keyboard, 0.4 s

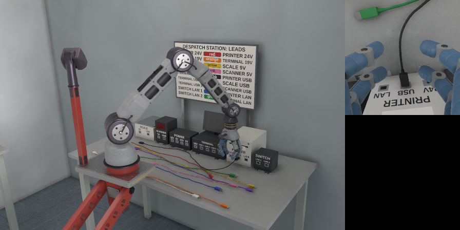R 273 770 1641, -1 100 -1, -70 0 72, 43, tips 18 -30 146, 18 29 147, -18 29 147, -18 -29 147. Base. Camera 1661, -1 31 95, 100 4 0

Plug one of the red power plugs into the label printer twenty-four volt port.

> a36 f6 w2 e28
